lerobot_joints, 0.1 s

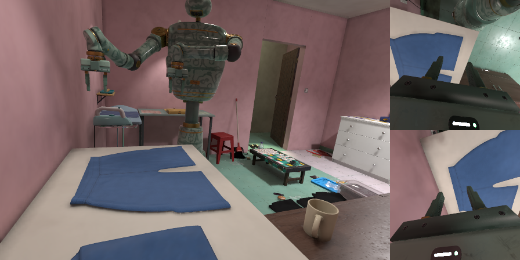R joints 45 22 5 61 66 -140 21, 515 -445 1174, 0 0 -100, -29 96 0, 55. L joints 71 -6 -94 93 105 -109 151, 294 -106 1178, 1 0 -100, -29 96 0, 55. Torso joints 620. Base. Camera 1439 -51 1227, -97 5 -22, 4 100 7
{"right_j1.pos": 45.1, "right_j2.pos": 22.4, "right_j3.pos": 4.9, "right_j4.pos": 61.2, "right_j5.pos": 66.5, "right_j6.pos": -139.7, "right_j7.pos": 21.1, "right_grip.pos": 50, "left_j1.pos": 71.4, "left_j2.pos": -5.8, "left_j3.pos": -93.9, "left_j4.pos": 93.1, "left_j5.pos": 105.5, "left_j6.pos": -108.6, "left_j7.pos": 151.1, "left_grip.pos": 50, "t1.pos": 619.9, "forward.pos": 0.0, "left.pos": 0.0, "turn_left.pos": 0.0}

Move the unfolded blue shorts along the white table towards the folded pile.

{"right_j1.pos": 45.2, "right_j2.pos": 22.3, "right_j3.pos": 5.3, "right_j4.pos": 62.0, "right_j5.pos": 67.3, "right_j6.pos": -141.3, "right_j7.pos": 22.2, "right_grip.pos": 50, "left_j1.pos": 73.1, "left_j2.pos": -5.8, "left_j3.pos": -94.7, "left_j4.pos": 93.6, "left_j5.pos": 106.4, "left_j6.pos": -107.6, "left_j7.pos": 151.3, "left_grip.pos": 50, "t1.pos": 594.3, "forward.pos": 0.0, "left.pos": 0.0, "turn_left.pos": 0.0}
